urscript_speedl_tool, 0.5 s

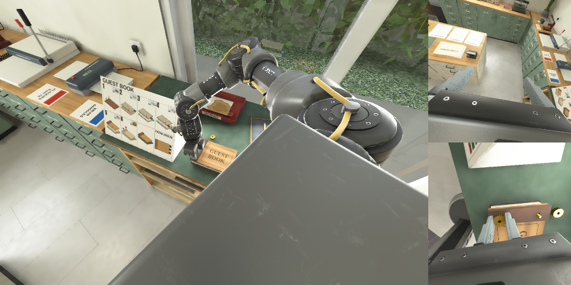R -86 692 403, 0 100 0, 26 0 97, 24. L -641 129 -236, -75 56 36, 44 0 90, 110. Base. Head -46 56. Camera 755, 0 83 56, 100 0 0

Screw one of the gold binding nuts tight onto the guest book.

speedl(in_tool([0.001, -0.001, 0.001, 0.00, 0.00, 2.03]), a=5) # right
rq_move(255) # right
speedl(in_tool([0.000, 0.000, 0.000, 0.00, 0.00, 0.00]), a=5) # left
rq_move(0) # left
set_base([0.000, 0.000, 0.000])
set_head([0.00, 0.00])
